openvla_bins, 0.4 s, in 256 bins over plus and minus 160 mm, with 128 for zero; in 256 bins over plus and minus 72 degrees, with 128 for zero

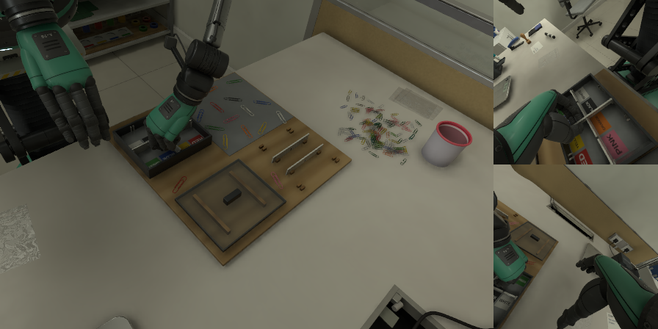R -260 -82 560, -13 64 75, 64 64 -43, 96, tips 15 -12 123, 21 106 124, 4 106 125, -13 107 122, -28 104 102. L -176 -55 777, -6 48 87, 78 -52 34, 0, tips 15 -38 124, 22 -53 122, 5 -52 122, -10 -40 62, -21 -39 57. Camera 609, 13 -64 -75

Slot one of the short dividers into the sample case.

128 128 128 128 128 128 255 128 128 128 128 128 128 128 128 128 128 128 128 128 128 128 128 128 128 128 128 128 15 128 133 129 128 124 128 128 124 129 128 128 128 128 128 128
